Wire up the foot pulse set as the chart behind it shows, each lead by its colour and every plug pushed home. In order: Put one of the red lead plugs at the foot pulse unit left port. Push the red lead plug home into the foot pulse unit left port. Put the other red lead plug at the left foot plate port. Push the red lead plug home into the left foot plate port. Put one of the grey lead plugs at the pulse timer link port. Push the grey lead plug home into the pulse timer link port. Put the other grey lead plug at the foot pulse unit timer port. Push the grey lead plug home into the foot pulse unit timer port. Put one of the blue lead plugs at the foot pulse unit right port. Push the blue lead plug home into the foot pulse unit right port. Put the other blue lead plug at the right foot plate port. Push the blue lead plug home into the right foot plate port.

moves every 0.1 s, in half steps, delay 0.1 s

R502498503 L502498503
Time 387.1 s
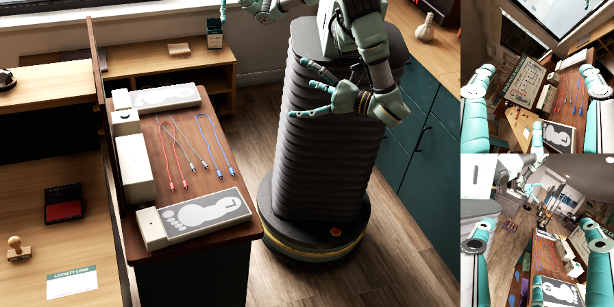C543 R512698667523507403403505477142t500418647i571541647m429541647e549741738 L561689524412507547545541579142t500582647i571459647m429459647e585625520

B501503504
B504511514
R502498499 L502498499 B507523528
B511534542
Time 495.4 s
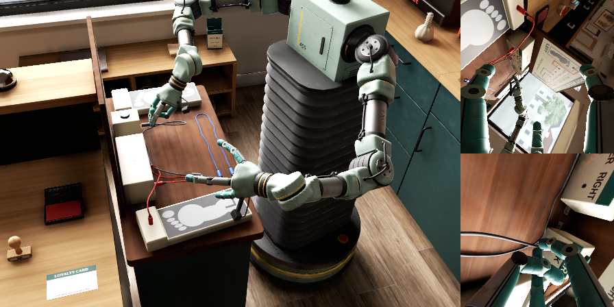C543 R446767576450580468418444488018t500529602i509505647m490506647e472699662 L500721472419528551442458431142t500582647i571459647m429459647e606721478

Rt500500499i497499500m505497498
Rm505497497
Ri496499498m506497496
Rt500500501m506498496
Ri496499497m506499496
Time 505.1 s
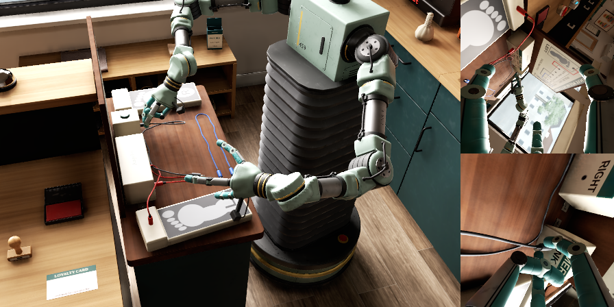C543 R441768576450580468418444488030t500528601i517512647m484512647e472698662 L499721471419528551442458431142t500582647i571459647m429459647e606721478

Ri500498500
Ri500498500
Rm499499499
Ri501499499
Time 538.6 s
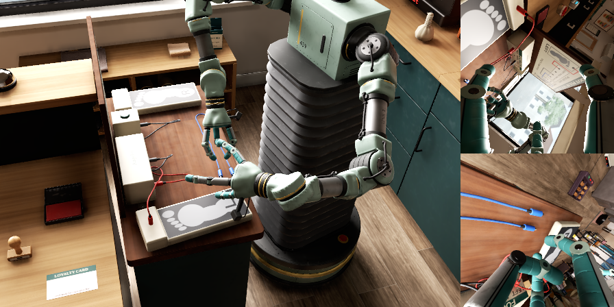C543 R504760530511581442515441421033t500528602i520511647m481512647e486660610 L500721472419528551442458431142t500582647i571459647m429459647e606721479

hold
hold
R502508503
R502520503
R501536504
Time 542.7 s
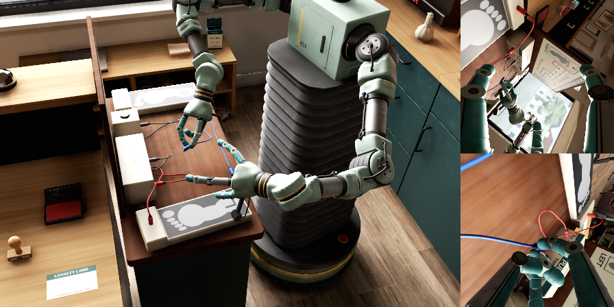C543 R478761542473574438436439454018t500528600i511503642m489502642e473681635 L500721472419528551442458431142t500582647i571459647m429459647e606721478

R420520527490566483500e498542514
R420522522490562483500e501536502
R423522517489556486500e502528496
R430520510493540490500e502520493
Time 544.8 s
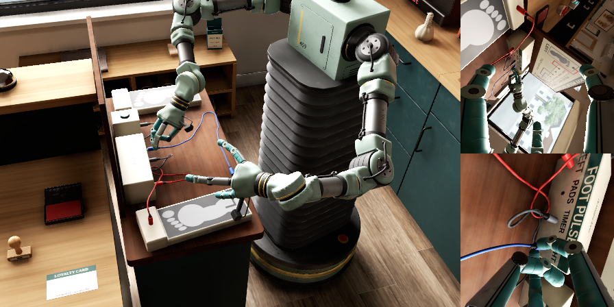C543 R451767545454573450416445498018t500528600i511501641m489500642e473691637 L500721472419528551442457431142t500582647i571459647m429459647e606721478

R483496498
hold
hold
R502498503
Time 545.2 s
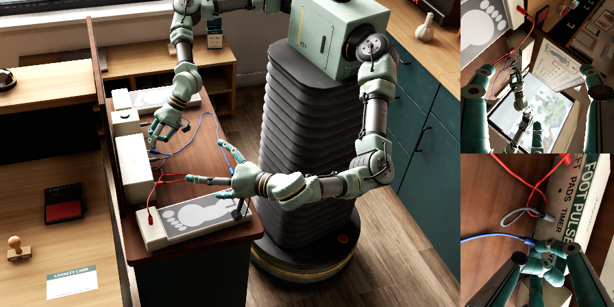C543 R448767544453573450416445498010t500528600i506501639m495500639e473691636 L500721472419528551442458431142t500582647i571459647m429459647e606721478

R512498506t500500501
R515496506t500500502
hold
hold
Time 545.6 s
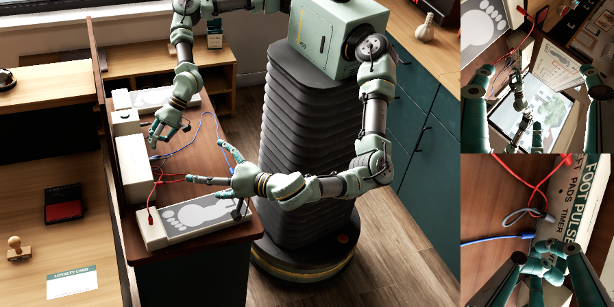C543 R449767544453573450416445498010t500528602i506501639m495500639e473691636 L500721472419528551442457431142t500582647i571459647m429459647e606721478

Rt500500498
Rt500499497i494499500m505501500
Ri513510507m488510507
hold
Rm489508505
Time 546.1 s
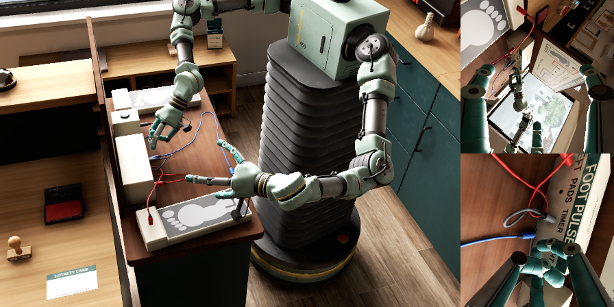C543 R450767544453573450416445498017t500527599i511506643m490505643e473691637 L500721472419528551442458431142t500582647i571459647m429459647e606721478

Rt500501501i506504502m493505502
Rm496503501
Rt500501502
Rt500500502
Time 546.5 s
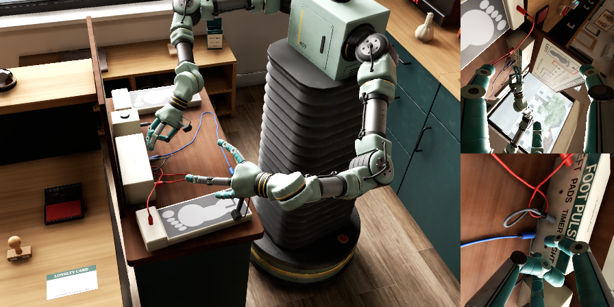C543 R450767544453573450416445498033t500528601i519511646m481511646e473691637 L500721472419528551442458431142t500582647i571459647m429459647e606721478

Rt500500502
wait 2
R502498503502496503500
R506498505506492505500
R508500507512488509500
R509502506516484511500
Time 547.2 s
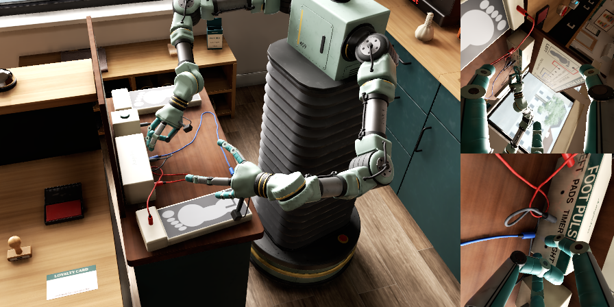C543 R450767544453573450417444495033t500528603i519511646m481511646e473691636 L500721472419528551442458431142t500582647i571459647m429459647e606721478

R511506504520480513500
R511510504522476516500
R510512503523474518500
R510514503523474518500
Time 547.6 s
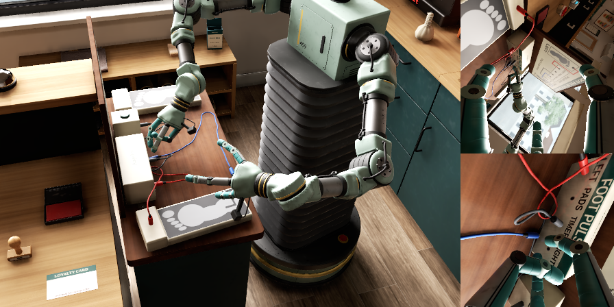C543 R451768545453575453423439480033t500528603i519511646m481511646e473689634 L500721472419528551442458431142t500582647i571459647m429459647e606721478

R510516500523476518500
R510522500522478516500
R509526498516484511500e511500464
R509528498509490506500e508512474
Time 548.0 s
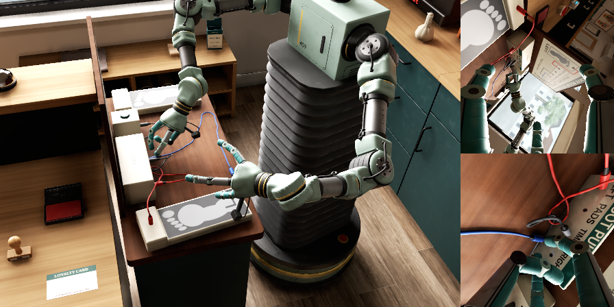C543 R453771545452576456433436463033t500528603i519511646m481511646e474688630 L500721472419528551442458431142t500582647i571459647m429459647e606721478

R506524498
R504522499
hold
R501502502
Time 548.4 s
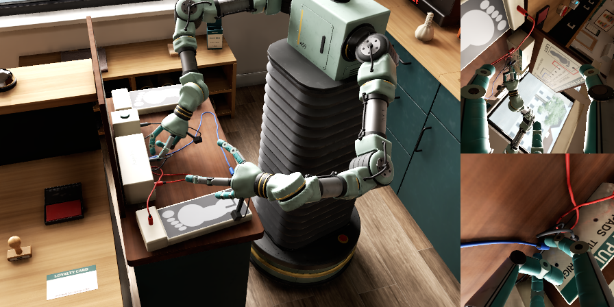C543 R453776544452576457435436459033t500528603i519511646m481511646e475690627 L500721472419528551442458431142t500582647i571459647m429459647e606721478

hold
Rm499500500
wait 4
R501498504
Rm500499501
hold
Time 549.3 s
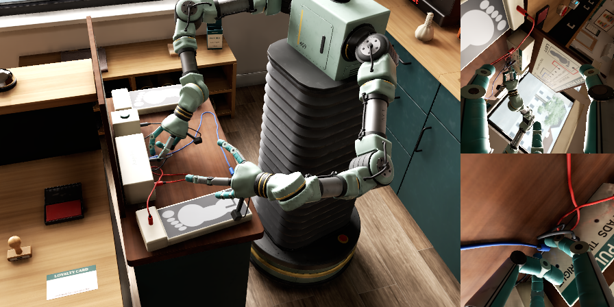C543 R453776544452576457435436459033t500528603i519511646m480512646e475690627 L500721472419528551442458431142t500582647i571459647m429459647e606721478

hold
R500500503505500504500m499498500
R500498503510500507500e508504477
R501498502510500507500m498498500
R502498503m497498500
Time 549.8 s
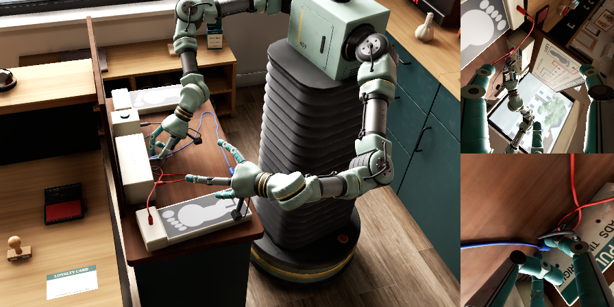C543 R453776544450577459436436458033t500528603i519511646m481511647e475690626 L500721472419528551442458431142t500582647i571459647m429459647e606721478

Rm496500500
Rm497501499
Rm498502499
Rm501502500
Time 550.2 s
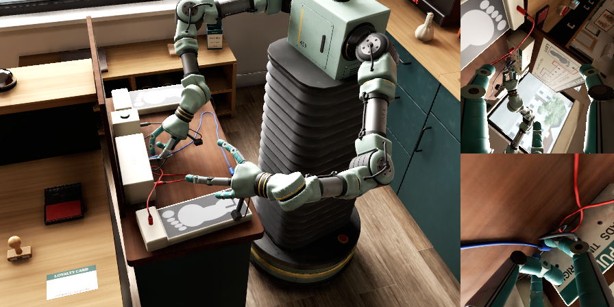C543 R453776544449577461437436456034t500528603i519511646m478511646e476690625 L500721472419528551442458431142t500582647i571459647m429459647e606720479

Ri493496501m508498501
Ri486492493m513493495
Ri486492493m514492493
Ri486491492m514491492
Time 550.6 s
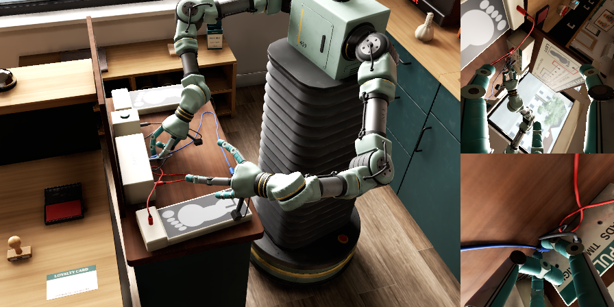C543 R453776544449577460437436456022t500528603i511507644m486508644e476690625 L500721472419528551442458431142t500582647i571459647m429459647e606720479

Ri487493491m514493492
Ri486494491m514494491
Rm514496492
Rt500500497i487498492m514497492
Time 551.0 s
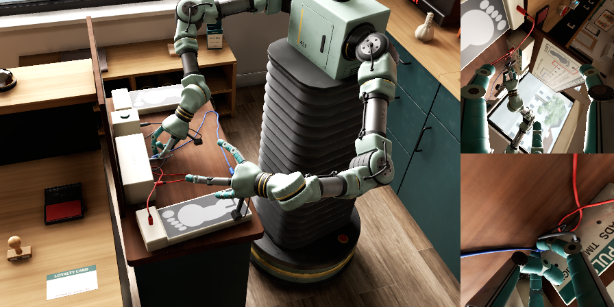C543 R453776544449577460437436456018t500528603i510502642m488503642e476690625 L500721472419528551442457431142t500582647i571459647m429459647e606720479

Ri487498493
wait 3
R502494506 Le492506499
R504488509
R506480511495506496500
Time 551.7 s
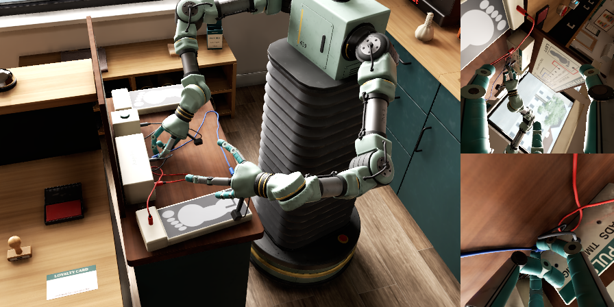C543 R453776544449577460437436456018t500528600i510501642m488503642e476690625 L500721472419528551442457431142t500582647i571459647m429459647e606721479

R507472512488512494500
R506470511483518490500
R507474512478522487500
R506478508476524485500
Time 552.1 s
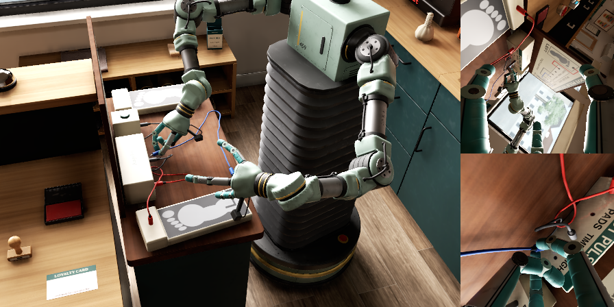C543 R454772546449576459432436464018t500528600i510501642m488503642e475689628 L500721472419528551442457431142t500582647i571459647m429459647e606721478

R506480508474524485500
R505482504474524485500
R505484504474524485500
R504486502475524486500
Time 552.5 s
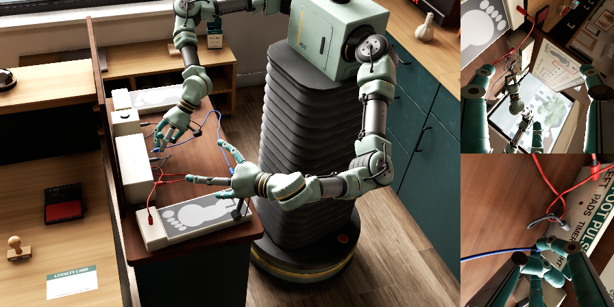C543 R455770546450574456423438482018t500528600i510501642m488503642e473691633 L500721472419528551442458431142t500582647i571459647m429459647e606721478

R501488502476522488500
R500490500481518492500e500516507
R498494501487512492500e500506503
R499492498492508496500
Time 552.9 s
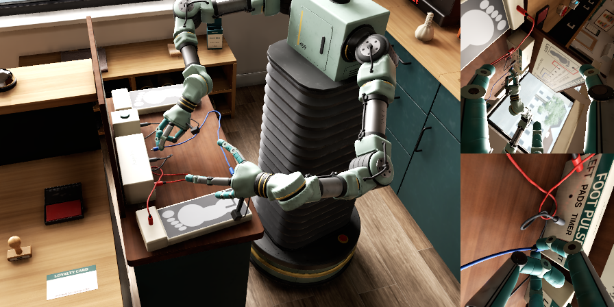C543 R455768546450572453418442498018t500528600i510501641m488503642e473694636 L500721472419528551442458431142t500582647i571459647m429459647e606721478

hold
R501496502
hold
hold
R500496503
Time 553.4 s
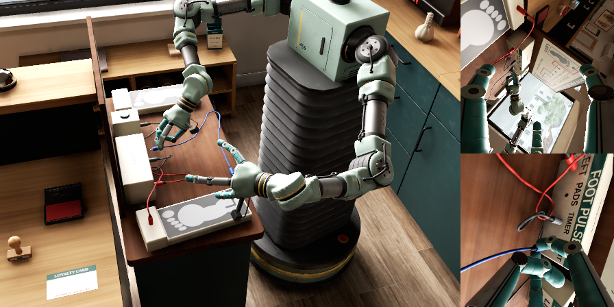C543 R455768546450572452418443502018t500528600i510501641m488503642e473694636 L500721472419528551442458431142t500582647i571459647m429459647e606722478

R496496501498502501500
R493496500498504501500
R490496500500506503500
hold
hold
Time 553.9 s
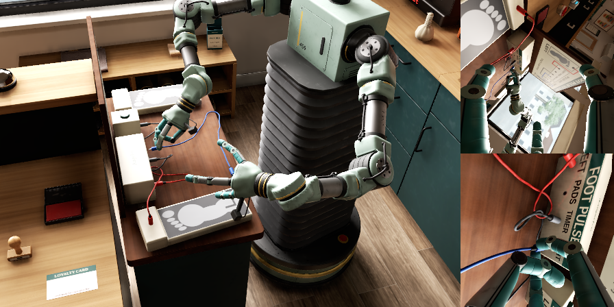C543 R453768545448571453418443504018t500528600i510501641m488503642e473695636 L500721472419528551442458431142t500582647i571459647m429459647e606722478

hold
hold
R502496503498502504500
R501496502496504505500
R500496500
